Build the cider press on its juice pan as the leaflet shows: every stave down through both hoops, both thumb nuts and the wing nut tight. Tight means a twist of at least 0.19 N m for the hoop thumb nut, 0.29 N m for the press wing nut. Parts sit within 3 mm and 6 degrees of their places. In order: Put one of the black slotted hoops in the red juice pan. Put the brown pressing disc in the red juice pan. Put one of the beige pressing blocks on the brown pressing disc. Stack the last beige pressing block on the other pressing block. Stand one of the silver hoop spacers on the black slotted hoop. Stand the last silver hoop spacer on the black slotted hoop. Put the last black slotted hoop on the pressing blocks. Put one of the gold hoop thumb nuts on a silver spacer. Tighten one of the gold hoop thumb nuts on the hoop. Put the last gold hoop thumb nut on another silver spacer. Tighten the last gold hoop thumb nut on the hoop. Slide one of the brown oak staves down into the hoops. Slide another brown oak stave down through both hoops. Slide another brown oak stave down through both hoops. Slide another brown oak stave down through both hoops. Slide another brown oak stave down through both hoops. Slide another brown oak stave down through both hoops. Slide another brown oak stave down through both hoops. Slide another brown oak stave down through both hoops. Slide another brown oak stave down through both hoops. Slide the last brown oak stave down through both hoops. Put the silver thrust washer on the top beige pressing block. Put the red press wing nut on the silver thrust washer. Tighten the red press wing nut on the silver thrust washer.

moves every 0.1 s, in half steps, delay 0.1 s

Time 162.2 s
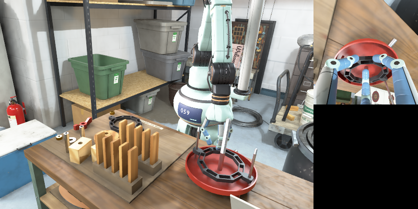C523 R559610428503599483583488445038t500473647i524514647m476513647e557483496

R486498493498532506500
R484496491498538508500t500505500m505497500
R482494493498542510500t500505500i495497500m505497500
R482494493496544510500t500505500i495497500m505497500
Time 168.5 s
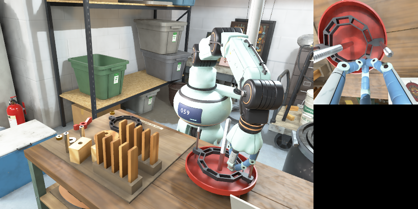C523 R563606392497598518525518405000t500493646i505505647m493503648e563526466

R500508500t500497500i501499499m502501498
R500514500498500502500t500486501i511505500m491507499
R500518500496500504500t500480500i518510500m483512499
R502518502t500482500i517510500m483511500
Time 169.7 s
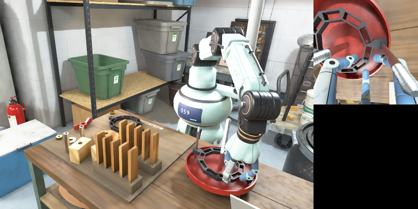C523 R563615392495599514524515404041t500472646i525514646m476514647e564526466

R500516500
R500516500
R500512500
hold
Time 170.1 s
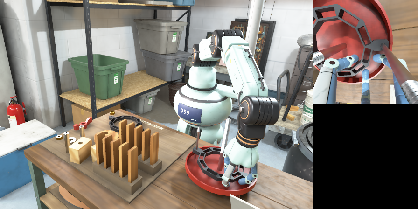C523 R563619392495599514524515404040t500472646i525514646m476514647e564529465

hold
hold
Rt500510500i491495500m510494500
Rt500511500i490495500m511494500
Rt500512500i490494500m511493499
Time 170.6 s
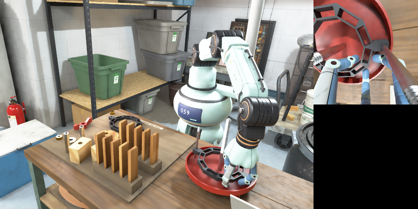C523 R563619392495599514524515404031t500477647i521512647m480511647e564529465

Rt500504500i490494500m506497499
Rt500505498i496497498m506496497
Rt500516491i483490488m519488487
Rt500527484i472483477m530481476
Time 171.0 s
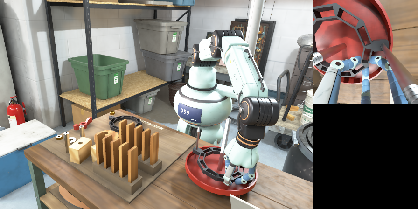C523 R563619392495599514524515404019t500480647i514509647m487509647e564529465

Rt500530481i471481475m531480473
Ri477480479m525479477
Ri481480481m521478479
Rt500528482i482479482m519477480
hold
Rt500529482i482478482m518476480
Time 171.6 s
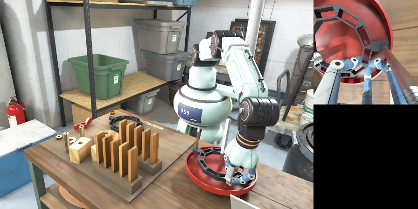C523 R563619392494599514524515404011t500481646i507509643m495509643e564529465

hold
R500496502498500496500
R498494502498500494500t500530481i483478483m517476481
R498492502496500494500
R498490502496500494500
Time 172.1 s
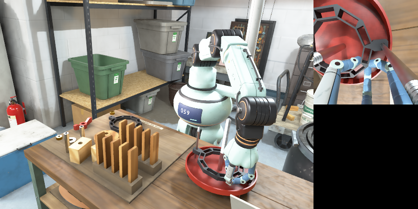C523 R563619392497599514524514404011t500481646i507509643m495509643e563528465

Ri484478483m516475482
R500490502498500498500
R500490502498500498500i485477483m515474482
hold
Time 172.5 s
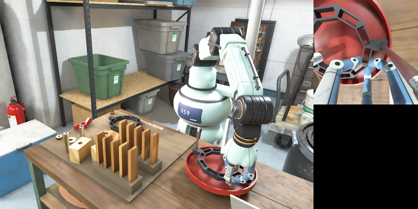C523 R563618392500599512525512404011t500481646i507509643m494509644e562526466

hold
R500486502498500500500t500530480i486477484m514474483
R500484502496500500500
R500482502
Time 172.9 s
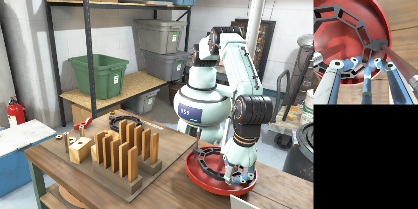C523 R563618392500599511525511404012t500481646i507509644m494509644e562525466

R500480502494500500500i487476484m513473483
R500480502
R500478502496500500500t500531480i488476485m512473484
Rt500530482i476483478m525481476
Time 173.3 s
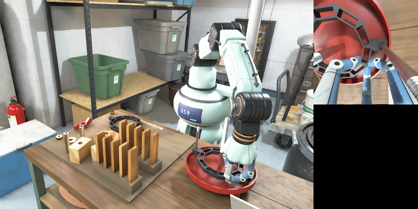C523 R563617392500600508525508403011t500480647i508508644m494507644e562522467

hold
hold
R500490500
R500494500504500502500
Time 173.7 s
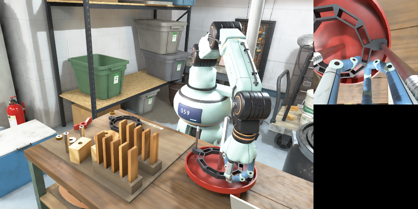C523 R563617392500600508525508403011t500480647i503509642m496508643e562521468

R500496500506500504500
R502498500504500504500
R500498502504498504500
R500498502504498504500
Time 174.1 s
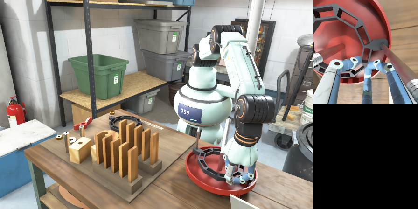C523 R563618392497599511525512404011t500480646i503510642m496509643e563525466

R500500502504500502500
R500502502504500502500
R500502502504500502500
hold
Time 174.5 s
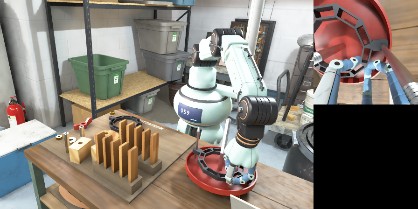C523 R563619392495599513524514404011t500480646i503510642m496509643e563527465

Ri482480480
hold
Rt500523488i485485486m518485484
Rt500508496i495494496m507494495
Rt500499500i501500500m499500500
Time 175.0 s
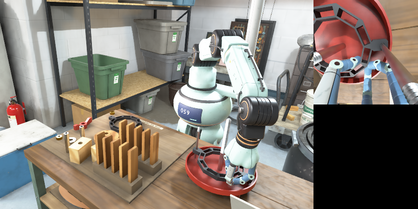C523 R563619392495599514524514404011t500480646i503510642m496509643e564528465

Rt500497500i503501500m497501500
Rt500495500i504502500m496502500
Rt500493500i512503503m486504502
Rt500496500i514504504m483505502
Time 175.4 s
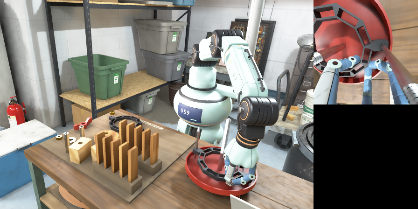C523 R563619392495599514524515404019t500476647i507513642m492512644e564528465

Rt500499500i513501504m486502503
Rt500502500i508499502m494500501
hold
Rt500501500
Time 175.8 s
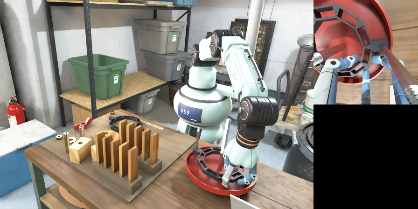C523 R563619392495599514524515404036t500474647i521513646m477514646e564528465

Rm500499500
R500498500i501500500
R500492500
R500484500
R500472500
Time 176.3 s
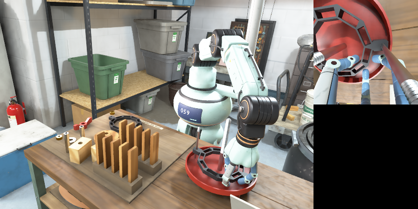C523 R563617392495599514524515404036t500474647i522513646m477513646e564527465

R500464500
R500476500
hold
hold
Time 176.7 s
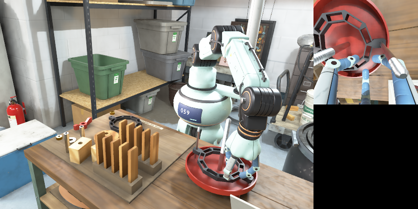C523 R563612392495599514524515404036t500474647i522513646m477513646e564525466

R500470500t500505500i497498500m504498500
R500436500
R500406500t500505500i497498500
R500394500t500505500i496498500m504498500
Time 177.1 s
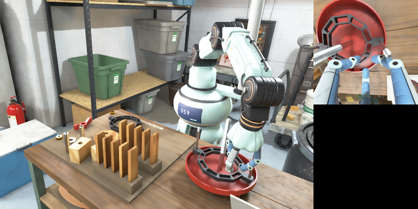C523 R563603392495599514524515404029t500478647i520512646m480511646e564522467

R496388504500498498500t500505500
R489388511496494496500t500505500i496498500m504498500
R474398533490486490500t500505500i496498500m504498500
R461414554485476483500t500505500i496498500m504498500
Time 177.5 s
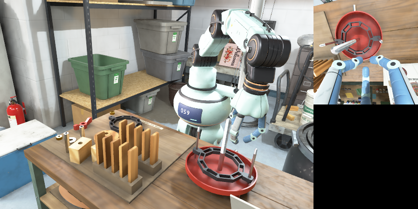C523 R562579394497599511528511405019t500484647i516510646m484510646e563512472

R444442577477466477500t500505500i496498500m504498500
R435474591471460473500t500505500i496498500m504497500
R431500595467458474500t500505500i496497500m504497500
R431524593467460478500t500505500i496497500m504497500
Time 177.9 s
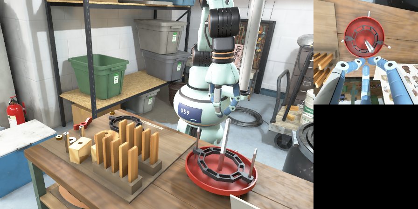C523 R549568410514599493552486416008t500491647i512507646m488507647e553485494

R440550583469464482500t500504500i496497500m504498500
R448574572471468485500t500503500i496498500m504498500
R466594550478478491500i495497500m505497500
R478608531486486495500i498499499m502499499
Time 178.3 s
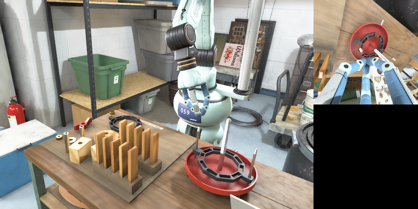C523 R537581426531592476568461437001t500494648i508505647m492505647e545476509

R491606512494492498500t500506497i494496497m506496497
R500594502t500506497
R502570500
R502546500
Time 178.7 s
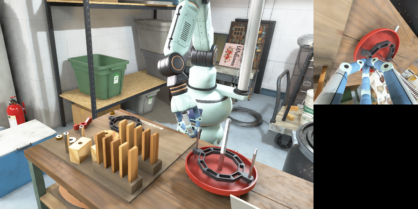C523 R535603429534591474570458442000t500494648i507505647m493505647e538483502

R502522500
hold
R500500500
hold
R500502500
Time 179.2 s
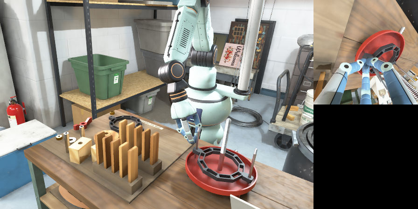C523 R535607429533591474570458442000t500494648i507505647m493505647e537486498

R502508498502500500500t500505497i495497497m505497497
R504516494504500498500
R504516494504500496500t500504497
R504516496
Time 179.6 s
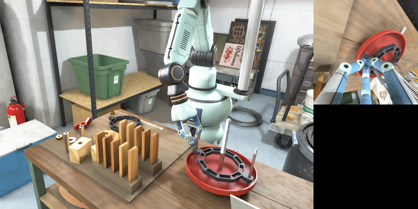C523 R536610428534591476569458441000t500494647i507505647m493505647e537487497

R502512496502500498500
R502510498
R502512500m504498498
R502518500
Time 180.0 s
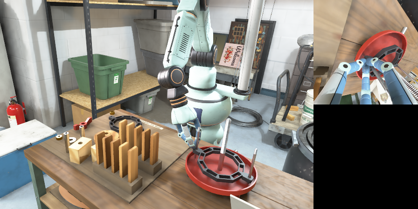C523 R536611428535591477569458441000t500494647i507504647m493504647e536489495

R504522498m504498498
R504526498t500504498
R506530496i495497498
R506532496
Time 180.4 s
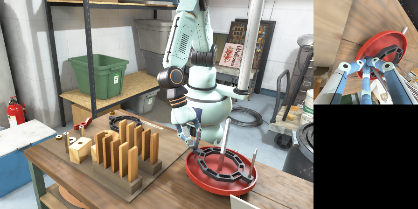C523 R536612428536590476569457441000t500495646i507506646m494505645e536490494

R506532496
Rt500503498m502497499
hold
Rm502498499
Rt500502499
R506534494m503498500
R506538492
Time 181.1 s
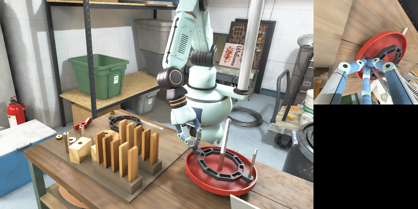C523 R536612428536590476569457441000t500495646i507507645m494506644e535490494

R504540492
R504544492m502498500
R506546490
R507550488
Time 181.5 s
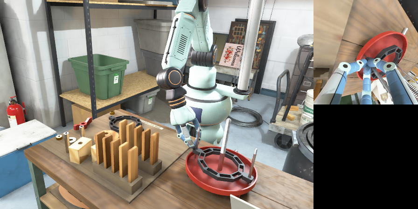C523 R536612428537590476568456442000t500495646i507509645m495507644e535491494

Rt500501499
R507548488i496493500
hold
hold
R511556485
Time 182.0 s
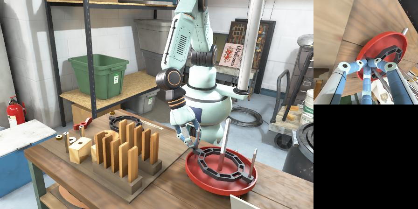C523 R536613428537590476568456442001t500495645i508510644m495507643e535491494

R515566483
R498506490502500500500i495494501m500498502
R498504490502500500500t500500499i496494502m498499503
Rt500496500i500496500m497501502
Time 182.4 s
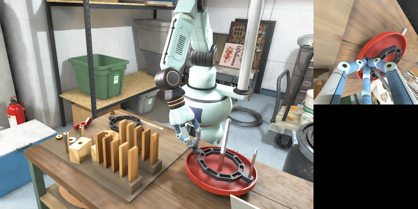C523 R535612427539589476568455442000t500493646i507505645m495505644e534491494

Rt500493500i503501501m494504502
Rt500493501i504502502m494505503
Rt500498501i504501503m495504503
R504504496t500502500i501499502m498501502
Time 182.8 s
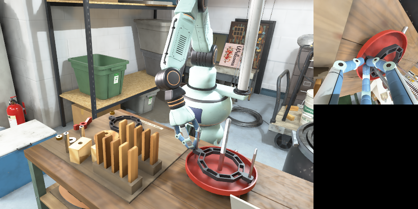C523 R535612427538589476568456442007t500486646i508506645m491507645e534491494

R504496498m500499501
R506490498502500506500t500504500i499499502m502498500
R506488502503502514500i498499501m503497500
R504490502503502514500t500503500i496499500m503497500
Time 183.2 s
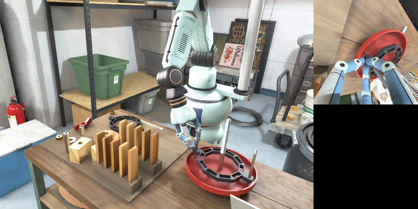C523 R536610427533592477570460441003t500491647i508503647m492506647e537488495

Rt500504500i496499500m499500500
Rt500502499i497499498m502499498
Rt500508495i488494492m511494493
Rt500504498i494497497m506497498
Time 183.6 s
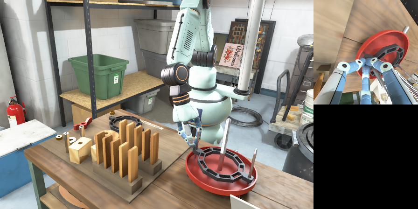C523 R536610427530593477571462440000t500492646i506503646m493504646e538488496

R502502502t500503499
R502504502
R504506502
R504510502t500503498
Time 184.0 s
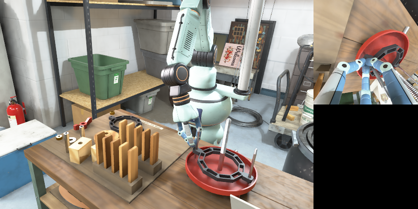C523 R536610427530593477571462440000t500492647i506503647m493504647e538488496

R504512502
R504516500i496497497
R504520498m503498498
R504528498
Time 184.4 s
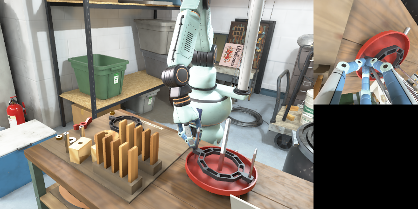C523 R537611428530593477571462441000t500492646i505504646m494504646e538488495

R504534498i497497498
R504540496m502498499
R506544496
R506546494
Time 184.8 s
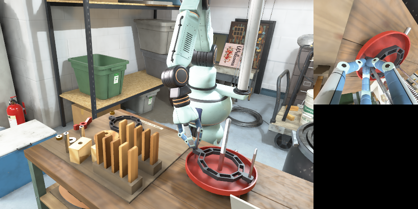C523 R537612428531592476571461441000t500493646i506505645m494505644e538489495

R506548492i497495500
R506550492i498495500
R506552492m501498501
hold
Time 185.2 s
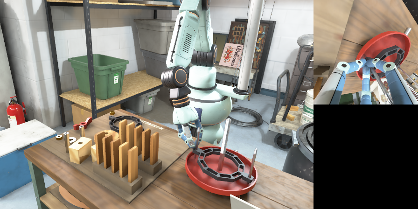C523 R537613428531592476571461441000t500493646i507506644m494505644e537490494

hold
R502510496t500500501i495494498m504498499
Rt500511494i481488487m519489487
R502510498t500521486i470481474m530483474
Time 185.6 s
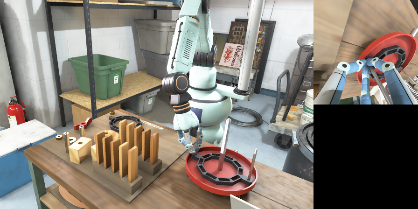C523 R537618427530593477571462441000t500496644i507505646m492504646e537492492

Rt500524483i466479468m534481469
hold
hold
Ri465480468
hold
Rm535481469
hold
Rm534482470
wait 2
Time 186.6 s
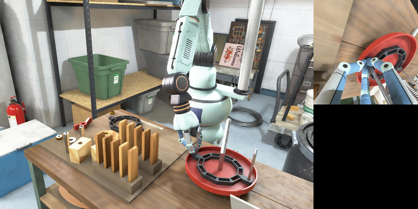C523 R537618427530593477571462441000t500497644i507503646m493502646e537492492

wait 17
R498494502
R492480506
R490468506t500524482
R490466506
R494480506
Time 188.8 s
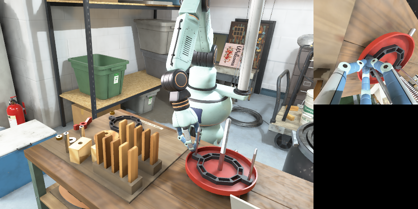C523 R536613428530593477571462441000t500496645i504505646m494503646e537489495

Rm533481469
hold
hold
R481494513498500498500t500519485i472482473m529484474
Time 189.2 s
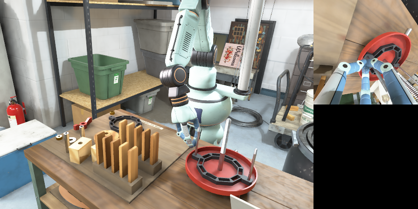C523 R535612429530593477571462440000t500496645i504504646m494503646e537488496

R457486528496498494500t500499495i492494490m509496490
R432480547492498490500t500479501i518510500m484511500
R413476562491498488500t500474502i527517502m474518502
R401472567489498487500t500472504
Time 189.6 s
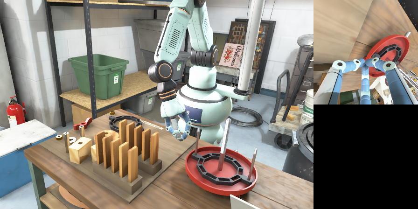C523 R521607438537589473569455443025t500479645i517511645m483510645e529486503

R397474567489498487500i515509502m485509502
R393480563489496485500t500493500i506503500
R389488561489496485500i502500500
R385496554489498485500
